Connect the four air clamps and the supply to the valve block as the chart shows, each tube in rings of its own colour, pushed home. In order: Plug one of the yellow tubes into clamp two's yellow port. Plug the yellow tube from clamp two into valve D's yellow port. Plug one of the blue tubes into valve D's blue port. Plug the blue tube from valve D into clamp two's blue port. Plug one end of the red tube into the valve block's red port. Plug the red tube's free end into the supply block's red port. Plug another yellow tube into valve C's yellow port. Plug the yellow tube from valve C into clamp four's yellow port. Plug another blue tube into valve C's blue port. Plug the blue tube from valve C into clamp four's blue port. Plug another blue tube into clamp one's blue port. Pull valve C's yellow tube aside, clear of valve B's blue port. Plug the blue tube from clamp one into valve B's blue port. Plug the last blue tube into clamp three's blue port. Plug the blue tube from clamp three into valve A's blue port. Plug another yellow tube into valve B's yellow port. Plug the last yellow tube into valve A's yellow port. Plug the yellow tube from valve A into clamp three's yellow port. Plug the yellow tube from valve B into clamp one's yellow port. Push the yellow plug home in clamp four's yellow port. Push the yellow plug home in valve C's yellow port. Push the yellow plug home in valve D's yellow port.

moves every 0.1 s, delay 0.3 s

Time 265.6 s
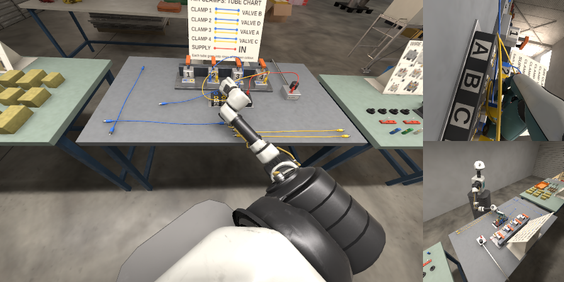C555 R532611415549546574420491559013t517527606i517567608m506543574r490541564l478539560e568612300

R490469489500500501500
R487468493499501504500t499501500
R479466495498502510500t499503500
R469466497497502516500
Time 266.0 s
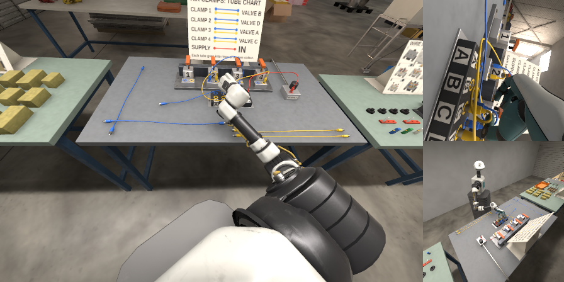C555 R529603410549546574420490559017t518523607i518567608m506543574r490540566l479539560e568611301

R457468498495502522500t500503499
R448472499493501526500
R442477498491500526500
R440481496490498525500
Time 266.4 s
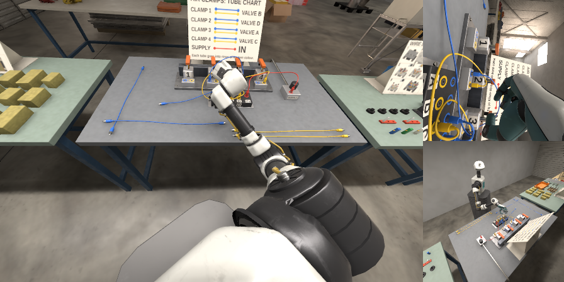C555 R519590409541556571424479561014t517526607i518567608m506543574r490540566l479539560e559611307

R438488493488498524500
R439495491485498523500
R441505489482499522500
R446514488481500520500
